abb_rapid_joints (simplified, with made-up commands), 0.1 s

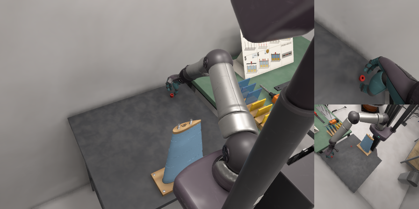R joints 24 82 4 51 41 17 -62, 730 -211 51, -1 1 -100, 100 1 -1, 37, tips 15 21 124, 24 73 125, 6 73 126, -10 40 66, -21 39 60. Torso joints 777. Base. Camera -170 432 1041, 60 -37 -71, -48 -88 4
MoveAbsJ [24.3,82.0,4.2,51.5,41.1,17.1,-61.9], v10, fine, tool0;
g_MoveTo 37.2;
Set_thumb [14.7,20.6,124.1];
Set_index [23.8,72.6,125.3];
Set_middle [5.9,73.1,125.6];
Set_ring [-9.8,39.8,65.7];
Set_little [-21.5,39.0,59.6];
Set_torso [776.9];
Set_base [0.0,0.0,0.0];

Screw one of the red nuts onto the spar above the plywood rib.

MoveAbsJ [23.9,83.9,3.7,49.0,41.1,17.1,-61.1], v100, fine, tool0;
g_MoveTo 37.3;
Set_thumb [14.6,20.1,124.3];
Set_index [23.9,73.2,125.4];
Set_middle [5.9,73.0,125.6];
Set_ring [-9.9,40.0,65.1];
Set_little [-21.0,39.1,59.8];
Set_base [0.0,0.1,0.0];
